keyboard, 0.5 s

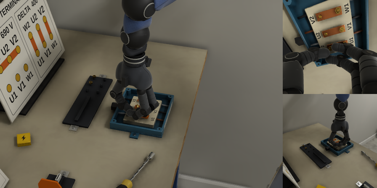R -10 884 1070, -2 100 -3, 83 0 -56, 0, tips 0 -12 159, 15 13 161, -15 1 156. Base. Camera 1718, 1 60 80, 100 -2 0

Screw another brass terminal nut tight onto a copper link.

> a3 f1 w5 e49
